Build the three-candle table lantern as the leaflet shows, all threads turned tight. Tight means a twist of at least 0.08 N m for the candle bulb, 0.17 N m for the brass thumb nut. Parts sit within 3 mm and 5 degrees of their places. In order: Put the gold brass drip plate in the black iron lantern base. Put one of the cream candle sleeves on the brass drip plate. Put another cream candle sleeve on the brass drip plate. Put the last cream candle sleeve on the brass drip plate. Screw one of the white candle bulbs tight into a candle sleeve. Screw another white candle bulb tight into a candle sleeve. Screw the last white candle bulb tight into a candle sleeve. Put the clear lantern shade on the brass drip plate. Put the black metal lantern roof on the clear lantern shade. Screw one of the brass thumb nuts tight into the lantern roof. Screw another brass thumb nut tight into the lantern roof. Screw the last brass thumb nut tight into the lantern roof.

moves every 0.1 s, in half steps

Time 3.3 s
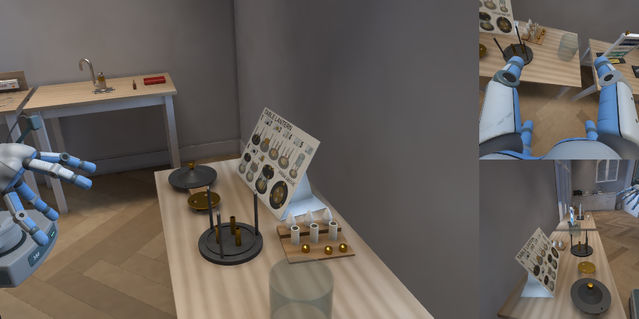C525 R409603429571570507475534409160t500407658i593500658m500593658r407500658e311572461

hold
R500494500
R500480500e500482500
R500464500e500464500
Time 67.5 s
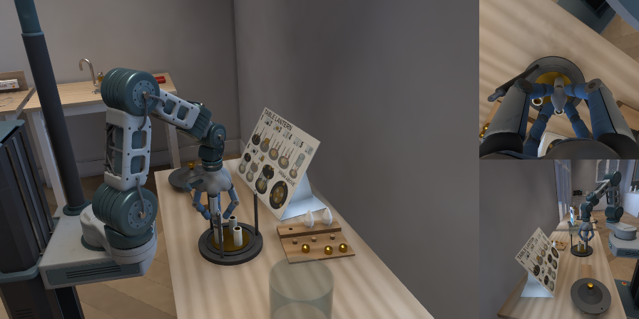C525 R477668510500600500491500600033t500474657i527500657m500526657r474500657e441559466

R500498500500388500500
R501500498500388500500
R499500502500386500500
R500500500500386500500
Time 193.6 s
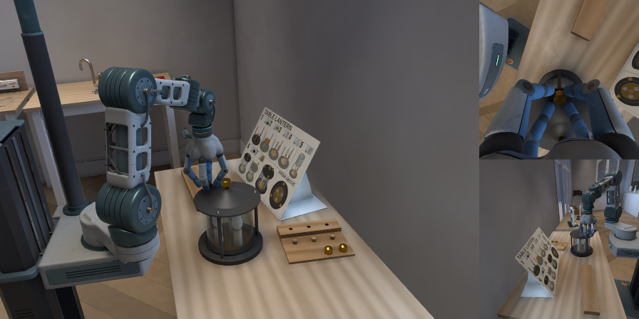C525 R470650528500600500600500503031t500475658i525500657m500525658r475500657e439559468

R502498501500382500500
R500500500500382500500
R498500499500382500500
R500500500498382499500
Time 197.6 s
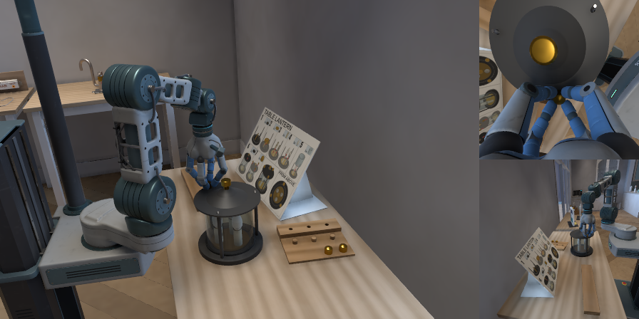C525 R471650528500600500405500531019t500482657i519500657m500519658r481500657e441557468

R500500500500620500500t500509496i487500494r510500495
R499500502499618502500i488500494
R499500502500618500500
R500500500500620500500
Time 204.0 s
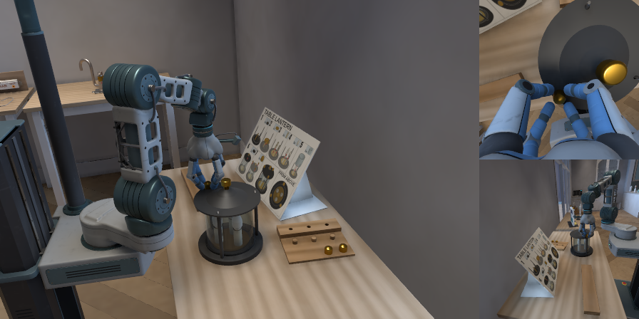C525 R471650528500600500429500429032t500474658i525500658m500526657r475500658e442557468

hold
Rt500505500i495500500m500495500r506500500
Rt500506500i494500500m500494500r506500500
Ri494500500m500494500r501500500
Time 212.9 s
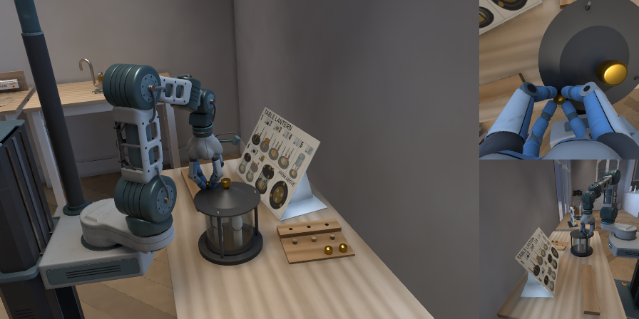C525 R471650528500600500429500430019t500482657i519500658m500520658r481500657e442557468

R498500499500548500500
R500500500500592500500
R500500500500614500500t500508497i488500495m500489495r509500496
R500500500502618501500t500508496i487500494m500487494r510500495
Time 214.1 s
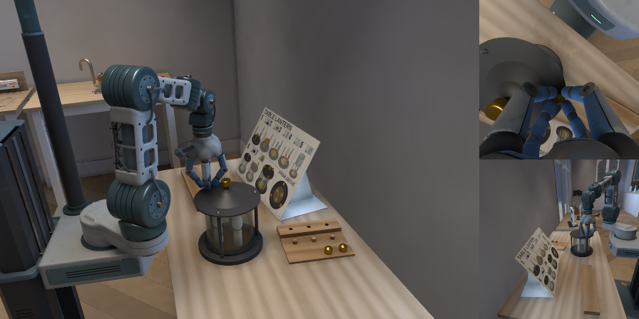C525 R471650528500600500505500600019t500482658i519500658m500519658r481500657e441557468

R499500502500620500500
R499500502500620500500e494504504
R500500500500618500500
R500500500500618500500
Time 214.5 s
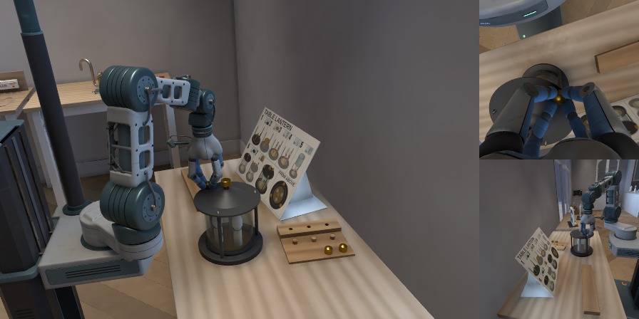C525 R470650528500600500580500561019t500482657i519500658m500520658r481500657e440558469

R502502501500620500500
R502502501500620500500
R500500500501620498500
R500502500500620500500
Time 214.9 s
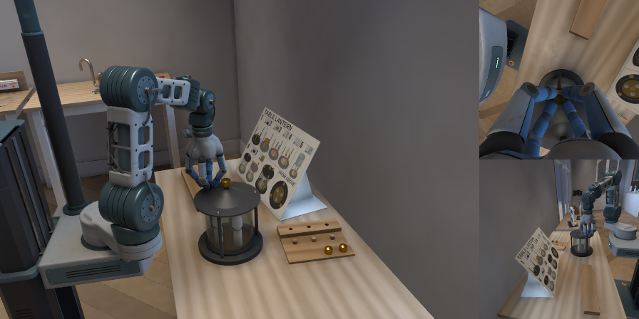C525 R470650528500600499597500477019t500482657i519500658m500519658r481500657e440558469

R500502500502620501500
R500500500500618500500e491506501
R500502500500618500500
R500502500500620500500
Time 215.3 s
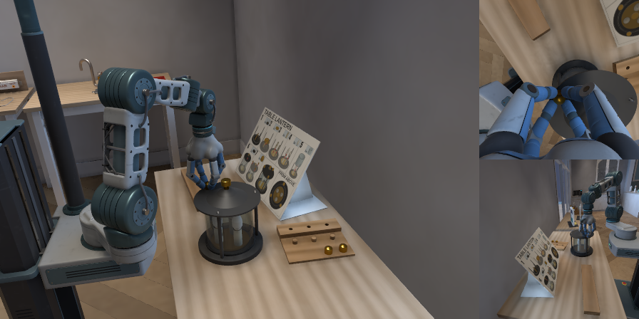C525 R471650528500600500546500411019t500482657i519500658m500520658r481500657e439559469

R501502498500620500500
R500500500500610500500
R500500500500570500500
R500502500500528500500
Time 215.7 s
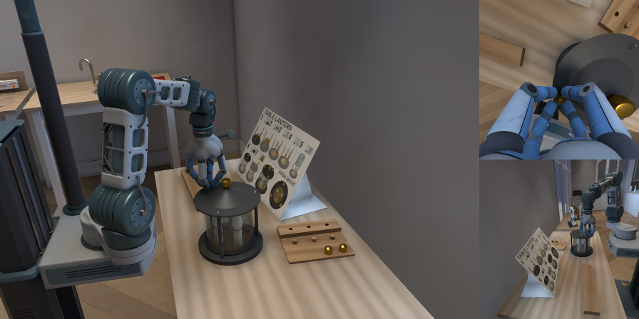C525 R471650528500600500483500401019t500482657i519500658m500519658r481500657e438559469

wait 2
Rt500506497i490500495m500489495r508500496
Rt500502499i497500499m500496499r503500499
Rt500499500i501500500m500501500r499500500
Rt500497500i503500500m500503500r497500500
Rt500495500i505500500m500505500r495500500
Rt500493500i507500499m500506499r493500500
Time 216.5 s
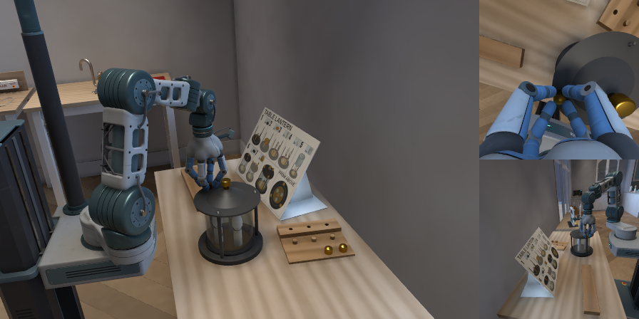C525 R471650528500600500482500402025t500479658i522500658m500522658r478500657e438560469

Rt500495500i505500499m500504499r495500500
Rt500498500i502500499m500502499r498500500
R500498500500492500500
R500498500500452500500m500499500
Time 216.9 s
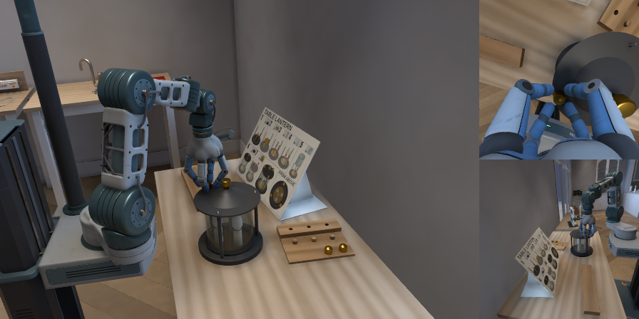C525 R471650528500600500485500401033t500474658i526500657m500526657r474500657e438559469

R500500500500408500500
R500500500500386500500
R500500500500382500500
R500500500500382500500
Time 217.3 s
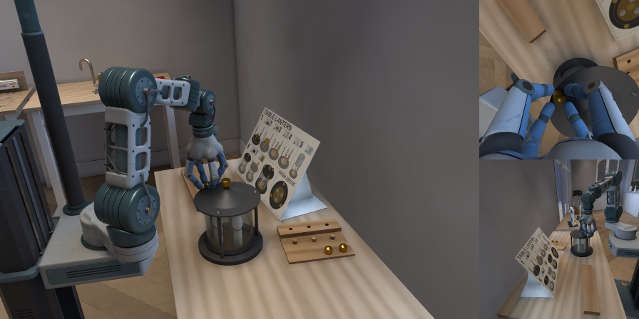C525 R471650528500600500556500417032t500474658i526500657m500525657r474500657e439559469

R500500500500382500500
R500500500500382500500e498502499
R501500498500382500500
R499500497500382500500
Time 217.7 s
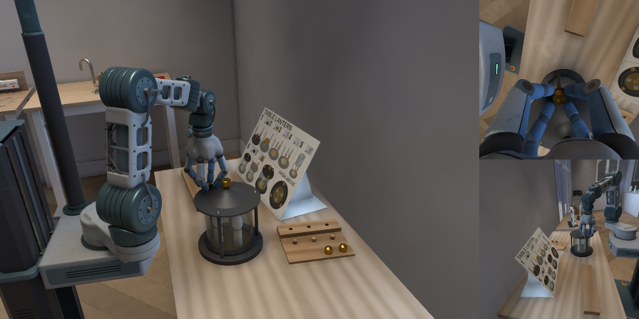C525 R471650528500600500599500489032t500474658i526500657m500525657r474500657e439559468

R502500501500382500500
R502500501498382499500
R500500500498382499500
R498500499500384500500
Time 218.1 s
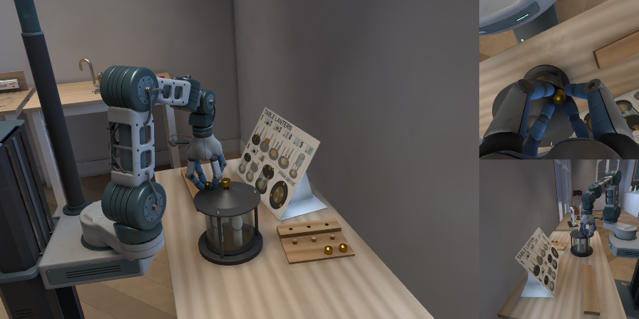C525 R471650528500600500573500569032t500474658i526500657m500525657r474500657e440558468

R499500502500382500500
R500500500500382500500
R500500500500382500500
R500500500498382499500
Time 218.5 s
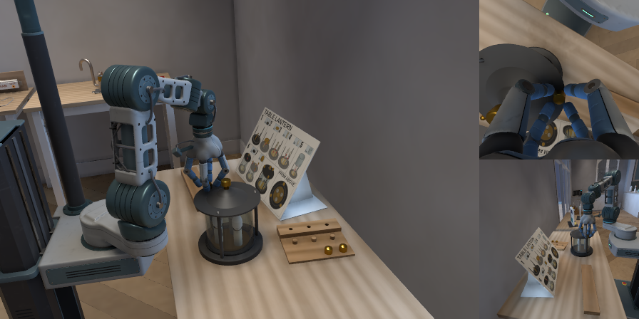C525 R471650528500600501495499600032t500474658i526500657m500525657r474500657e441557468

R500500500498382499500
R500500500500382500500
R500500500500382500500
R500500500500384500500
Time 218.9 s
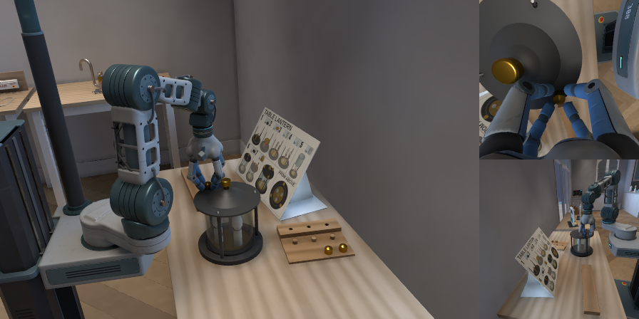C525 R471650528500600500421500561032t500474658i526500657m500525657r474500657e442557468

R499500502500382500500
R500500500500382500500
R500500500501390498500
R500500500501430498500
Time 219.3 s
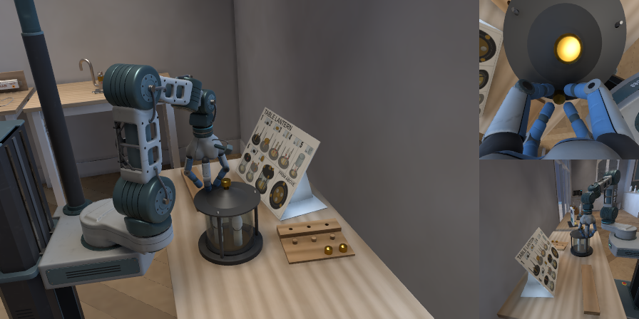C525 R471650528500600500402500482032t500474658i526500657m500525657r474500657e442557468

R500500500500474500500
hold
hold
Rt500505500i495500500m500495500r504500500
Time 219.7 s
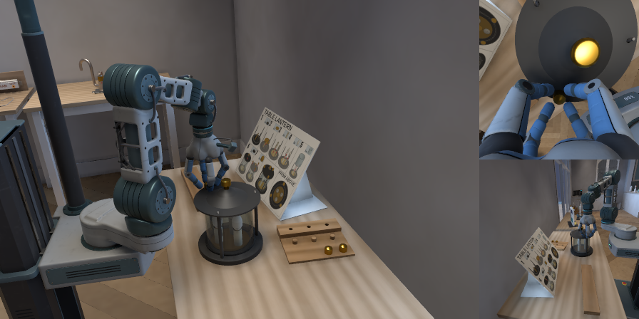C525 R471650528500600500405500470032t500475658i526500657m500525658r474500657e442557468

hold
Rt500505500m500495500r504500500
Rt500506500i495500500m500495500r504500500
Rt500503500i495500500m500497500r504500500
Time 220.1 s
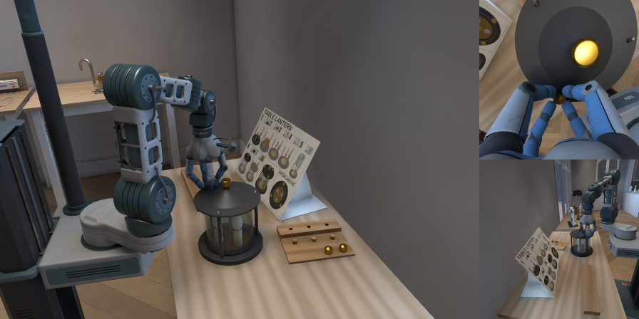C525 R471650528500600500404500471022t500480658i521500658m500521658r479500657e442557468

Rt500500499i501500500m500500499r504500500
Ri501500499m500500499r504500500
Rt500510496i488500494m500487494r510500495
Rt500518492i476500488m500476488r520500489
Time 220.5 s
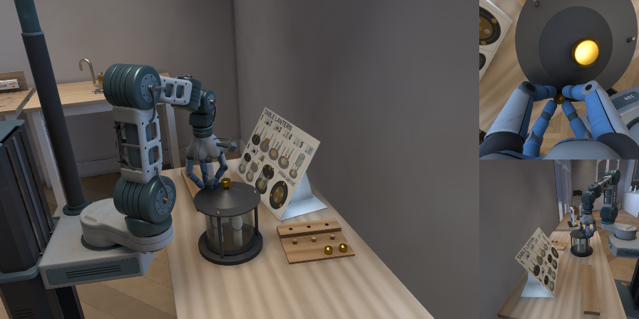C525 R471650528500600500404500471019t500481657i520500657m500519657r482500657e442557468

Ri475500487m500476487r520500488
R501500498500508500500i477500488m500477488
R498500499500546500500
R498500499500590500500
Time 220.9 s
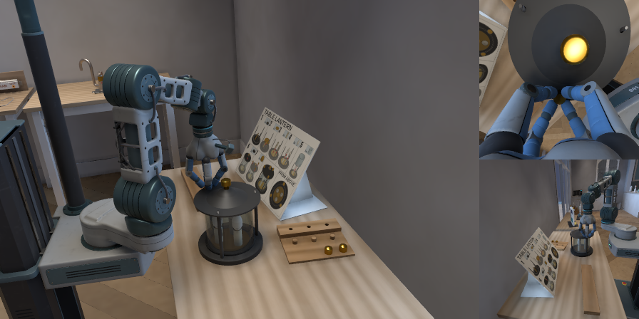C525 R471650528500600500400500493018t500482657i519500657m500519657r482500657e442557468

R500500500500612500500t500516492i476500487m500476487r521500488
R498500499500616500500t500518491i474500485m500473485r524500486
R498500499500618500500t500520489i471500482m500470482r526500483e493504502
R498500499500618500500t500521488i470500481m501469481r528500482
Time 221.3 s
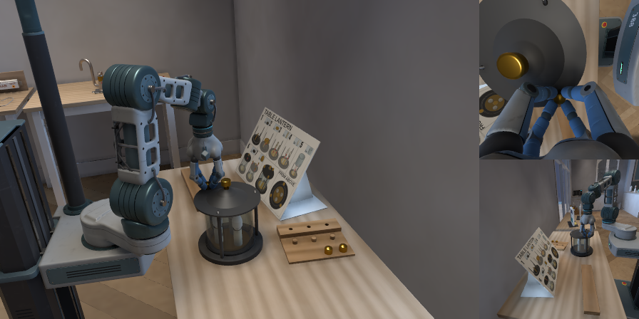C525 R471650528500600500429500571017t500482657i519500657m500518657r483500657e441557468

R498500499500618500500r527500482
R500502500499616502500
R498500499502616501500
R498500499502616501500
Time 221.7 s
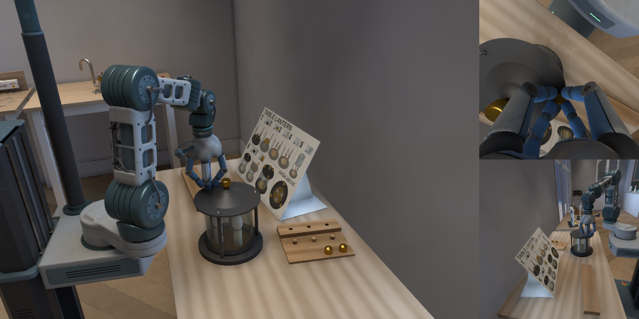C525 R471650528500600500507500600017t500482657i519500657m500518657r483500656e441558468

R499502502500616500500
R499502502500616500500
R499500502500618500500
R499500502500618500500
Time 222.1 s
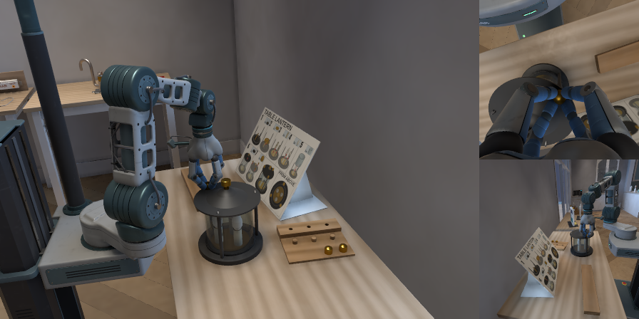C525 R471650528500600500580500560017t500482657i519500657m500518657r483500656e441558468

R499502502500616500500e493506502
R499502502502616501500
R499502502502618501500
R502502501500618500500
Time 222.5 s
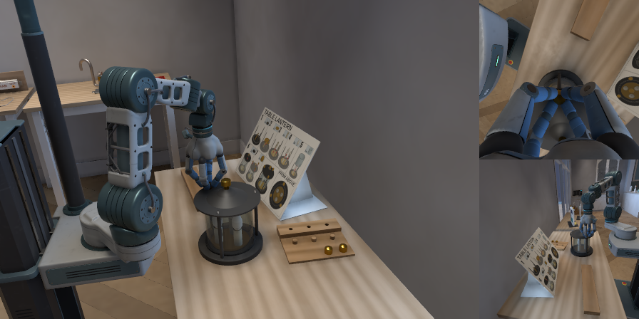C525 R470650528500600500598500481017t500483657i518500657m500518657r482500656e440559469

R500502500500620500500
R500502500500620500500
R500502500500618500500
R500502500500618500500
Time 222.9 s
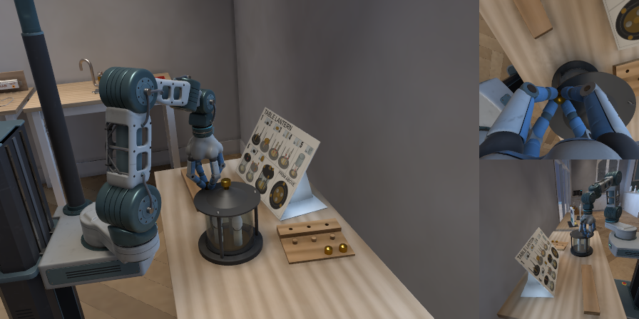C525 R470650528500600500550500413016t500484656i518500657m500519658r483500656e439559469

R502502501500620500500t500519490i471500482m501469480r528500482e490506503
R501504498500612500500
R501506498500572500500
R501510498500530500500
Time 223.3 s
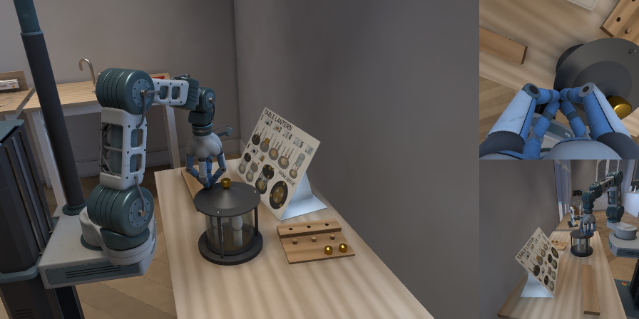C525 R471649529500600500489500401006t500489654i513500654m500514655r488500653e438559469

Rt500510494i481500488m500475485r516500490
R501514498t500507497i487500493m500484492r511500494
Rt500504498i492500496m500490495r506500497
Rt500501500i497500499m500497499r502500499
Rt500499500i501500500m500501500r499500500
Rt500497500i503500500m500503500r497500500
Rt500495500i505500500m500505500r495500500
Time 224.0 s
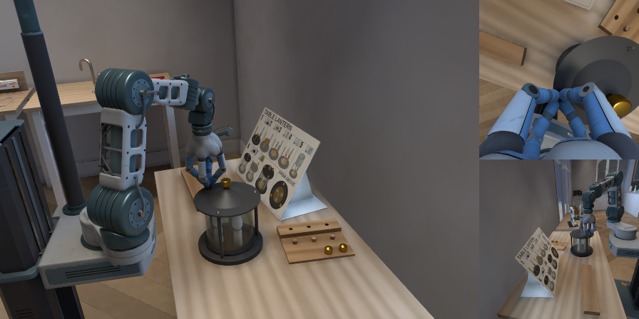C525 R471649528501600500488501401008t500488654i514500654m500515655r487500653e438559469

Rt500488502i511500502m500510502r488500503
Rt500485503i514500504m500513503r485500504
Rt500486503i515500504m500514504r484500504
R500500500t500495502i507500503m500506502r494500503
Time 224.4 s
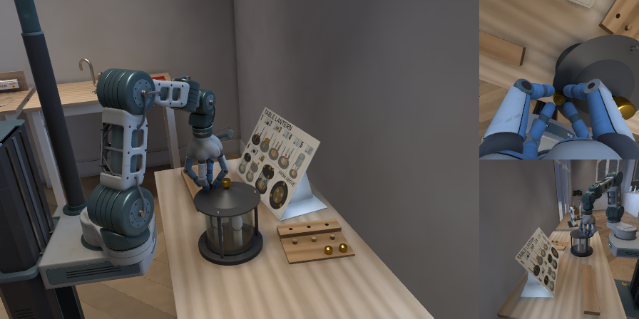C525 R471650528500600500488500401034t500473656i526500657m500526657r474500656e438560469

R501484498t500501501i501500501m500500501r500500501
R501464498i497500500
R503436499500496500500
R510414497500490500500
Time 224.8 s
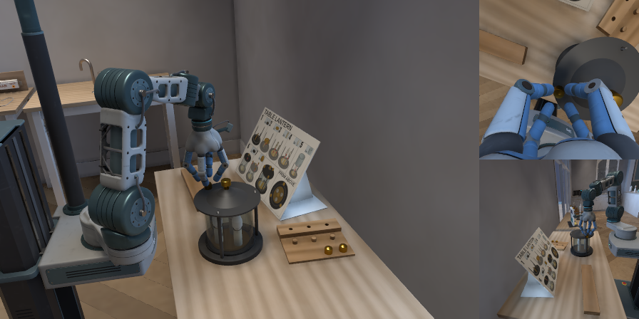C525 R471643528500600500489500401034t500474657i527500657m500527658r473500657e437559467

R535410488499472502500m500499500
R560422478499452502500
R583460470498432499500
R597498465498420499500
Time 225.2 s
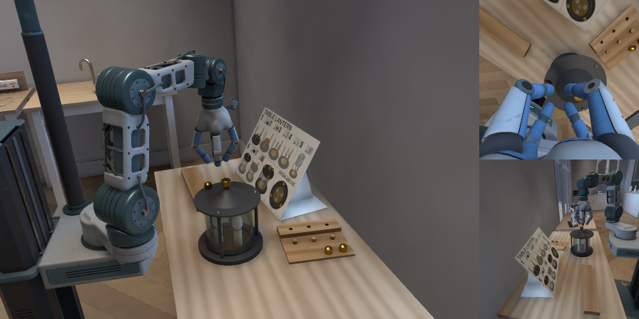C525 R482628524500600500521500402033t500474657i526500657m500526658r474500657e440558465

R605524462498414499500
R606534460500412500500
R603536461500412500500
R605536462501414498500
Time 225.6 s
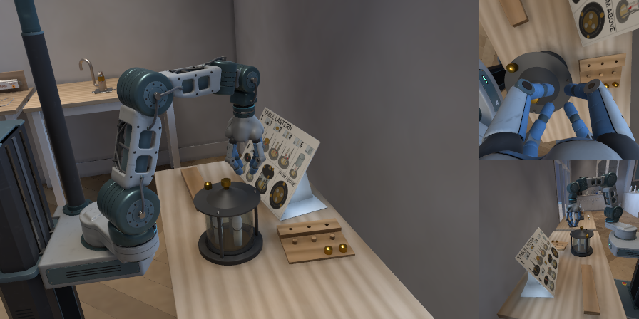C525 R504633516499600500575501434033t500474657i526500657m500526658r474500657e450561469

R605538462501414498500e561528515
R603538461499414497500e561538513
R603536461499414497500e566540513
R604536463501414498500e571538511
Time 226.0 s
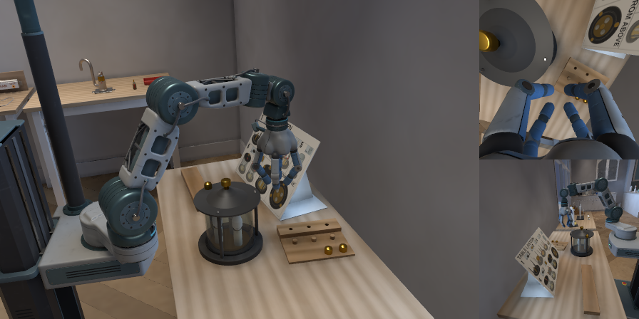C525 R525641507499600500600501490033t500474657i526500657m500526658r474500657e464568472

R604540463501414498500
R601544462501416498500
R593556465499424497500
R584572471499432497500
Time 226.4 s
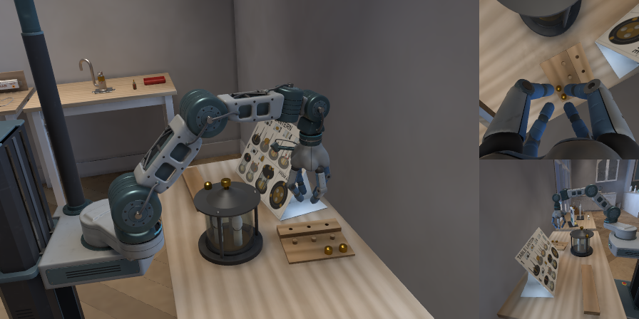C525 R546650500499600500588501548033t500474657i526500657m500526658r474500657e480577474

R567590477499444497500
R550600481501458498500
R532602489501474498500
R519596495499484497500e521550502
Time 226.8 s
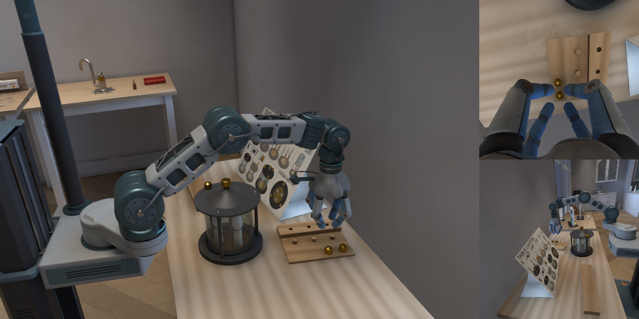C525 R558670495499600500568500574033t500474657i526500657m500526658r474500657e491588475

R509574499499492497500e514538503
R503548499
R500524500
hold
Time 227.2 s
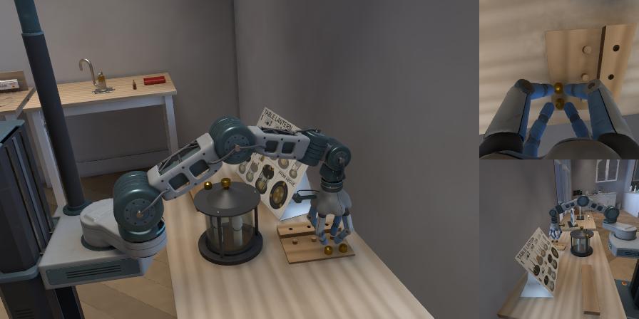C525 R559681495500600500565500576033t500474657i526500657m500526658r474500657e493594476

hold
hold
R500512500
R501524498
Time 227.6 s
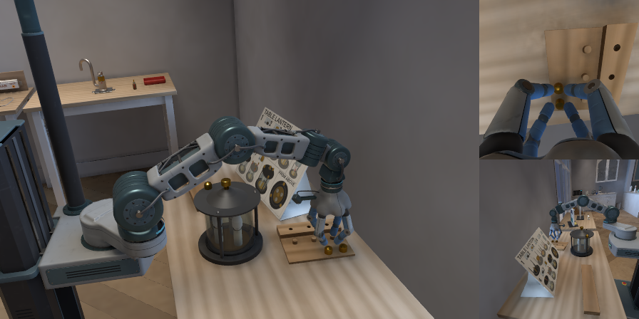C525 R559682495500600500565500576033t500474657i526500657m500526658r474500657e493594476

R501534498
R502536501
R500534500
R500528500
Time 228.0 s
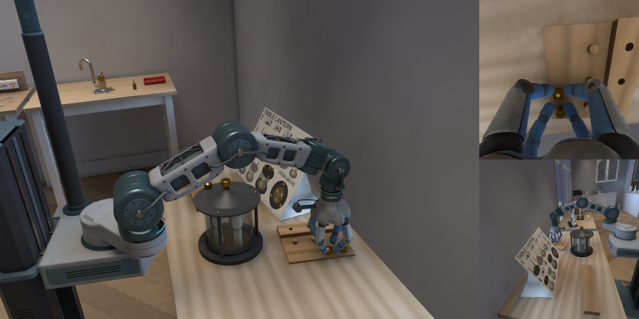C525 R559689495500600500565500576033t500474657i526500657m500526658r474500657e495598476

R500514500
hold
R500500500
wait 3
Rt500505500i495500500m500495500r504500500
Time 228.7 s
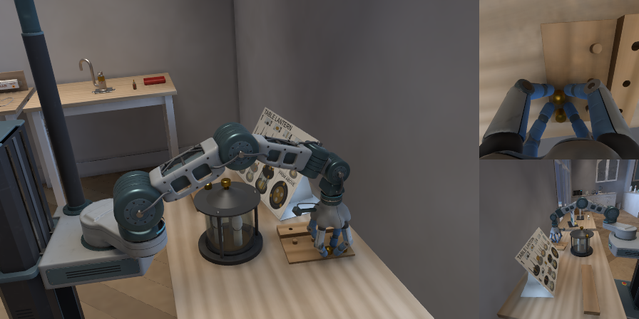C525 R559691495500600500565500576033t500474657i526500657m500526658r474500657e495598476

hold
Rt500505500m500495500r504500500
Rt500503500i496500500m500496500r505500500
Rt500503499i496500499m500496499r503500499
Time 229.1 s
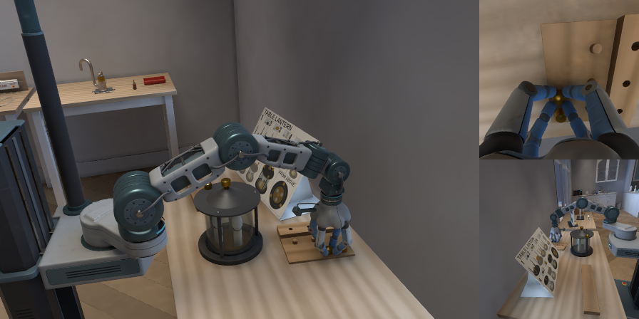C525 R559691495500600500565500576023t500479658i521500657m500521658r479500657e495598476

Rt500506497i491500496m500491495r508500496
Rt500509495i487500493m500486492r513500493
Ri487500493m500486492
R500490500t500508496
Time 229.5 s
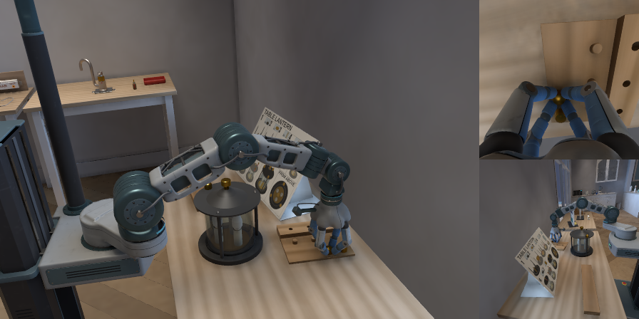C525 R559691495500600500565500576019t500481656i518500656m500519656r481500656e495598476

R498474499m500487494
R496450500500496500500
R489424500500492500500
R479406498500484500500e466456487
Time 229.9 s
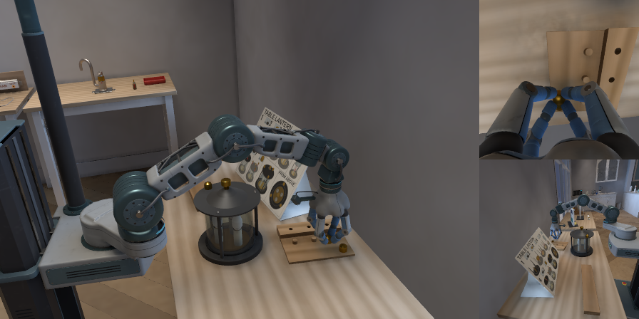C525 R558679495501600500562500579019t500481656i518500656m500519656r481500656e492593476

R465398497500472500500
R448402497500458500500
R430412498499446502500
R415428497499434502500
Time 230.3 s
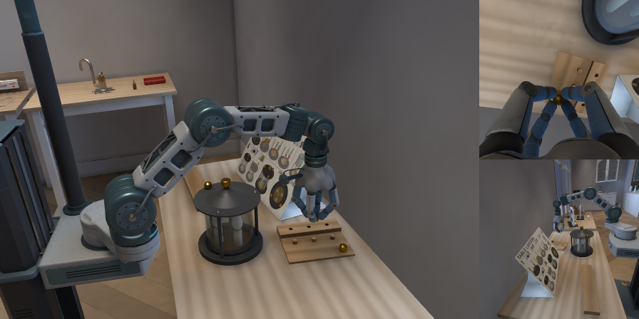C525 R545659495501600500533500594019t500481656i518500656m500519656r481500656e480581472

R403442496499424502500
R394452495499418502500
R392458496499414502500
R392460496499414502500
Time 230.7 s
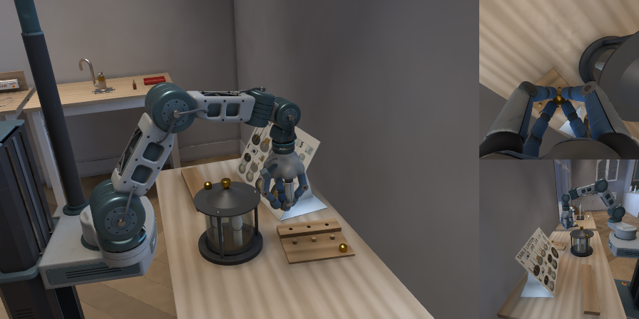C525 R524649494501600500474500596019t500481656i518500656m500519656r481500656e461569466

R393460495499414502500
R392460496499414502500
R392460496500414504500
R392460496499416504500
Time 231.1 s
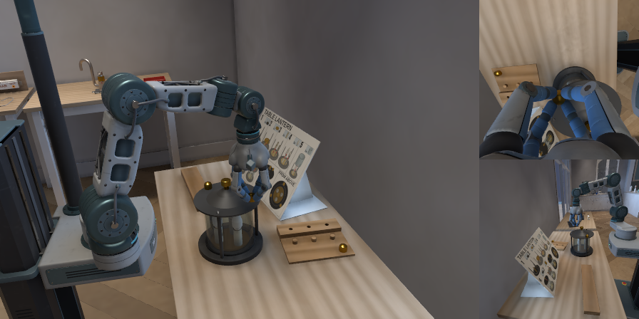C525 R501641493501600500422500563019t500481656i518500656m500519656r481500656e441561459

R393460495499416502500
R403476496499422502500
R420502497499436502500e440496477
R447524499499456502500
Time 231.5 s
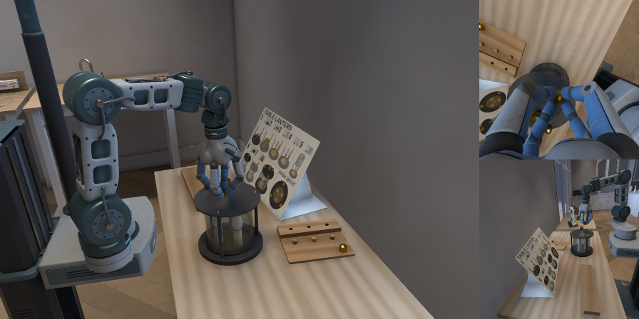C525 R482638492501600500401501517019t500481656i518500656m500519656r481500656e425557452

R472532500501478503500
R494528500
R500514500
R498502499500500500500
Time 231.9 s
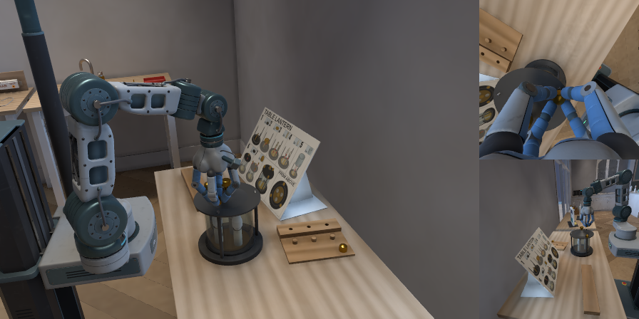C525 R480642492500600500401500511019t500481656i518500656m500519656r481500656e423558451

hold
hold
R502504501500488500500
R502510501500472500500
